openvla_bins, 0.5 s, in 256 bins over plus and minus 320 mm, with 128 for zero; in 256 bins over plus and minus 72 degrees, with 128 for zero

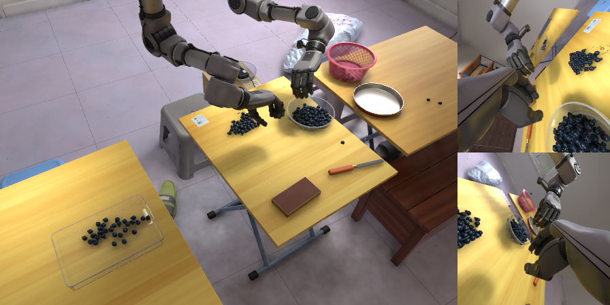R 125 -107 1117, 45 67 60, 68 -69 26, 25, tips 15 27 124, 22 66 125, 5 67 125, -13 67 122, -32 68 109. L 249 -200 1201, 10 92 37, 68 -34 65, 24, tips 15 -27 124, 22 -67 125, 5 -67 125, -13 -67 122, -32 -68 109. Base. Camera 905, 1 -66 -75

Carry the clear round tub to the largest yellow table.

128 128 128 128 128 128 66 128 128 128 128 128 128 128 128 128 128 128 128 128 128 128 128 128 128 128 128 128 66 128 128 128 128 128 128 128 128 128 128 128 128 128 128 128 133 168 133
